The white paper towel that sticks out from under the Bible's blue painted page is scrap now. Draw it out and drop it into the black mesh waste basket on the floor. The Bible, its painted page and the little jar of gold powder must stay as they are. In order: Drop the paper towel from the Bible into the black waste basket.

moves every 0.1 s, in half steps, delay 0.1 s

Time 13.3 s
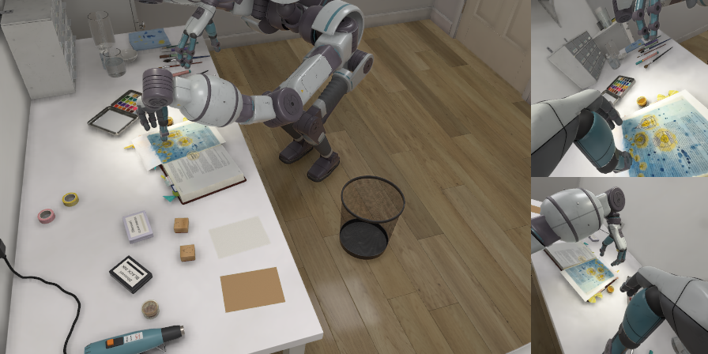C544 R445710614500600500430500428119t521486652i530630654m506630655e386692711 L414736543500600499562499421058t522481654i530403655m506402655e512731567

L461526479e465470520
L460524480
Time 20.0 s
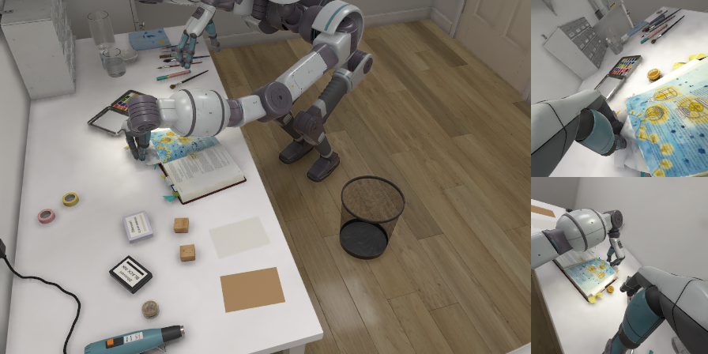C544 R445710614500600500430500428119t521486652i530630654m506630655e386692711 L398753535492599493562499422000t521452654i530436655m508440654e503730573

L455488474478502527500
L451486472478500530500
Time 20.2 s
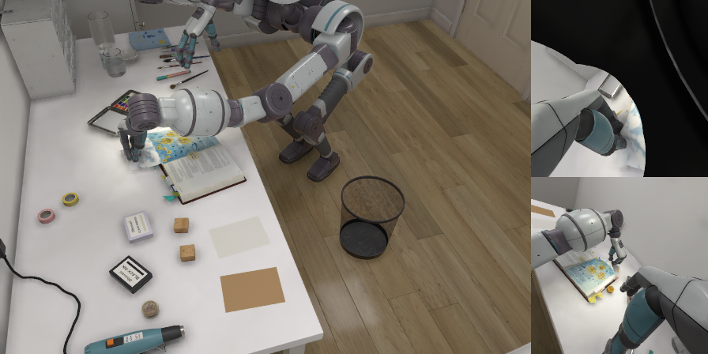C544 R445710614500600500430500428119t521486652i530630654m506630655e386692711 L393752532483598487562500421000t521452654i530435656m509440654e503731573

L450482471478500530500e514510495
L448476472476500531500e508508494
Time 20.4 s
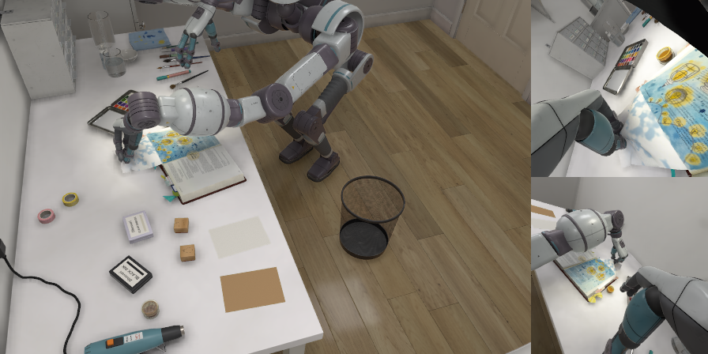C544 R445710615500600500430500428119t521486652i530630654m506630655e386692711 L388751529473594479562500421000t521452654i530435655m509440654e504732573

L448468472476500531500
L448462472476500531500
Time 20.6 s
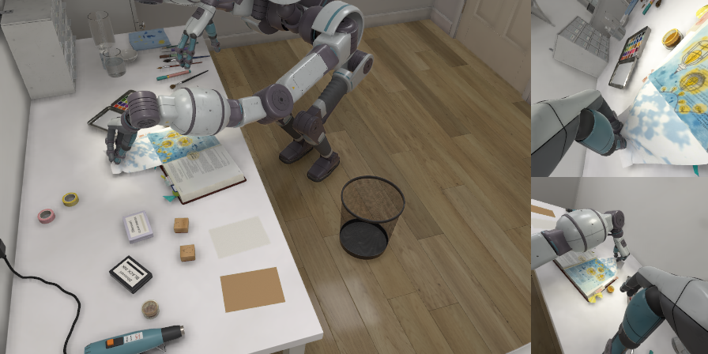C544 R444711614500600500430500428119t521486652i530630654m506630655e386692711 L382748525464589471562500421000t521452654i530435655m509440654e504732572

L448456472478500530500
L453446475479500529500
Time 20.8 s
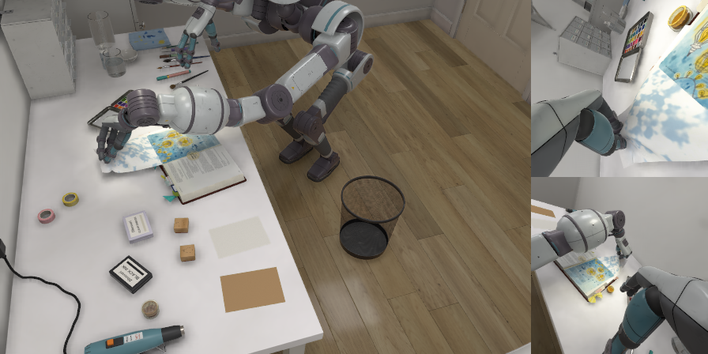C544 R445710614500600500430500428119t521486652i530630654m506630655e386692711 L376744522454581464562500421000t521452654i530435655m509440654e503732573

L464432480481500525500
L475418484483500521500
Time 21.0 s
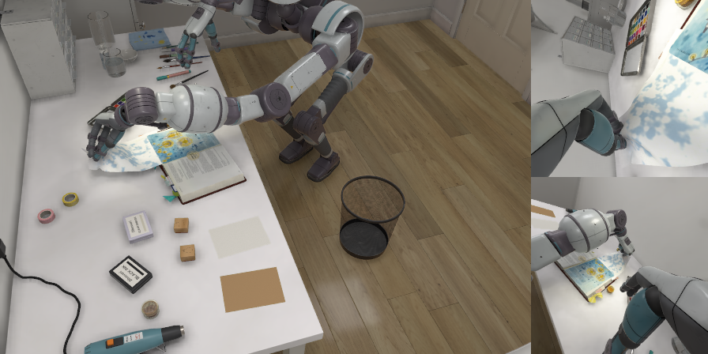C544 R444710614500600500430500428119t521486652i530630654m506630655e386692711 L369736518445572457562500421000t521452654i530435655m509440654e502729574

L483412491485500517500
L489412496488500514500
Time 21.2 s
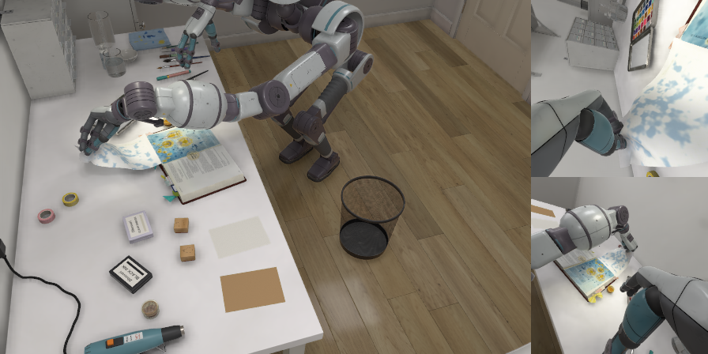C544 R444710614500600500430500428119t521486652i530630654m506630655e386692711 L367729517441567454562500421000t521452654i530435655m509440654e501728574

L497414500490500513500
L508414504493500508500
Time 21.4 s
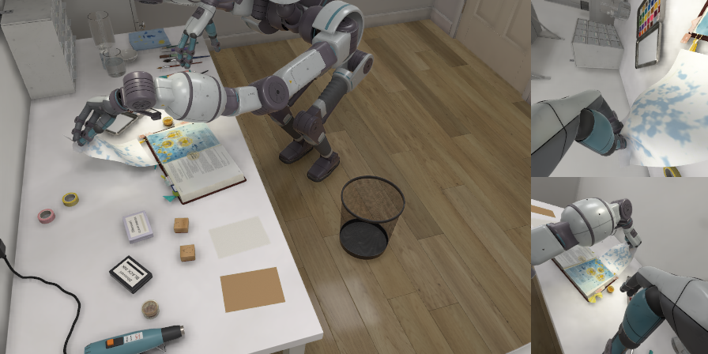C544 R445710615500600500430500428119t521486652i530630654m506630655e386692711 L366720516438562452562500421000t521452654i530435655m509440654e500724575

L519416511496500505500e516468488
L525414516
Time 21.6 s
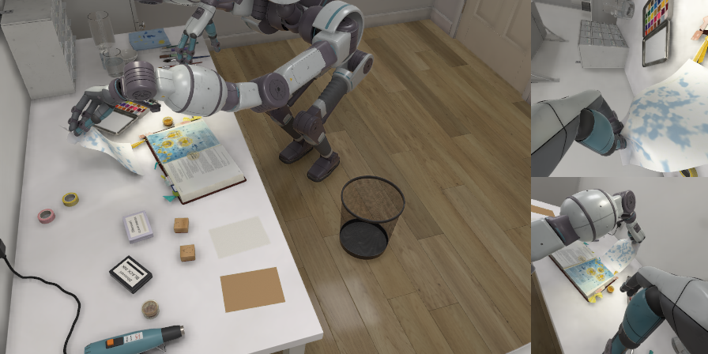C544 R444711614500600500430500428119t521486652i530630654m506630655e386692711 L366711516436559450562500421000t521452654i530435656m509440654e501721574

L531420517
L529420515
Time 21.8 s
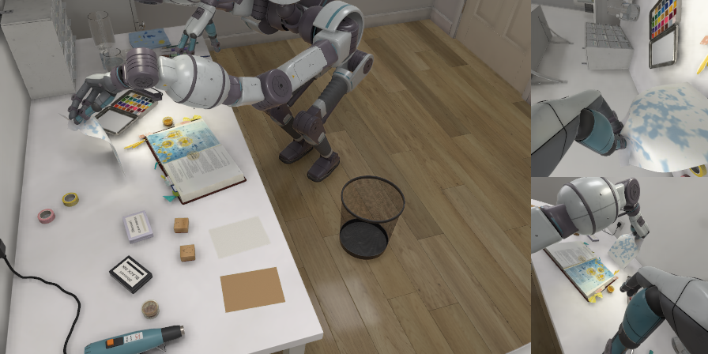C544 R445710614500600500430500428119t521486652i530630654m506630655e386692711 L370699519435557450562500421000t521452654i530435656m509440654e504715572

L528428516
L524436515
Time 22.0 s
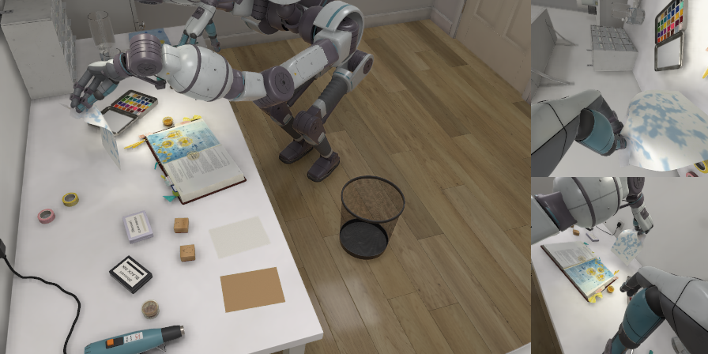C544 R445710614500600500430500428119t521486652i530630654m506630655e386693711 L372693520435557450562500421000t521452654i530435656m509440654e504714572

L521448511
L515460506
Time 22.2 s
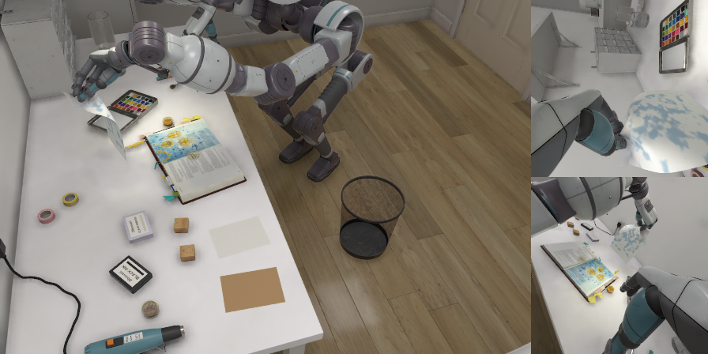C544 R445710615500600500430500428119t521486652i530630654m506630655e386693711 L375686521435557450562500421000t521452654i530435656m509440654e505711572

L509472505
L505484504
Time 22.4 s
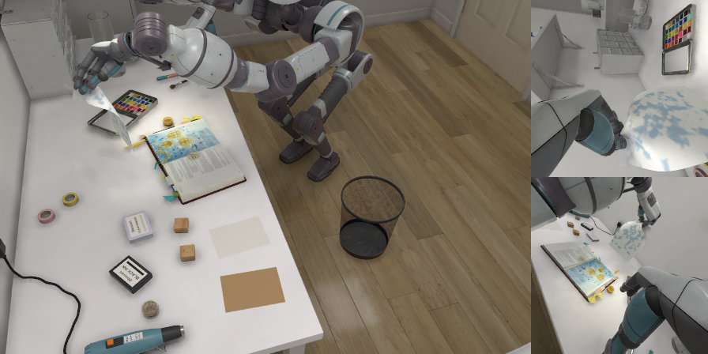C544 R445710614500600500430500428119t521486652i530630654m506630655e386693711 L377681522435557450561500421000t521452654i530435656m509440654e506708572

hold
hold
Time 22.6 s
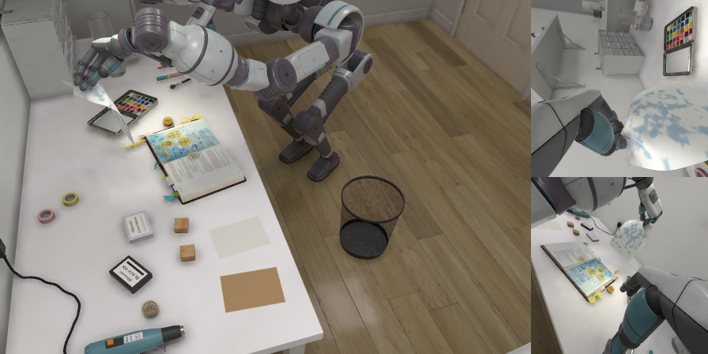C544 R445710614500600500430500428119t521486652i530630654m506630655e386693711 L377679523435557450561500421000t521452654i530435656m509440654e506707572

hold
hold
